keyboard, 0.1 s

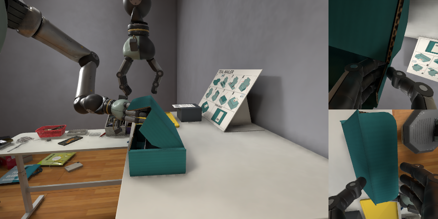R -71 56 542, 0 100 1, -100 0 -5, 59, tips 0 -40 145, 23 38 147, 0 37 147, -23 38 147. L -51 161 633, 96 14 -25, 23 13 96, 0, tips 0 13 143, 23 0 145, 0 -2 145, -23 -4 146. Base. Camera 269, 0 22 98, 100 1 0

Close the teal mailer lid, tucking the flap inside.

R> d2 f6 w4
